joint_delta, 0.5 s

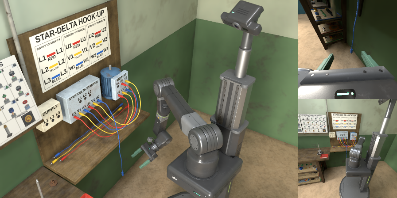R joints 114 94 70 76 65 12, 58 -442 555, 84 -28 -46, -27 -96 8, 90. Torso joints 437. Base. Camera 939 465 1903, -60 -56 -57, -68 73 0

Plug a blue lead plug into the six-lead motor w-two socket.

R454619351563506583500 B500500500
